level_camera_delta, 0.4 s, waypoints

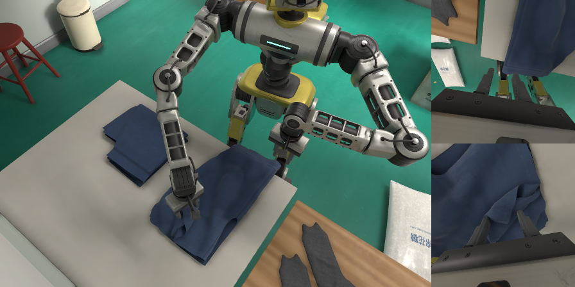R -76 995 422, 1 100 0, -78 0 -62, 60. L 239 895 566, 0 100 -1, -80 1 60, 40. Base. Camera 1052, 2 82 57, 100 -2 0

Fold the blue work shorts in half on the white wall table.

R500527500501492501500 L500500500 B500500500
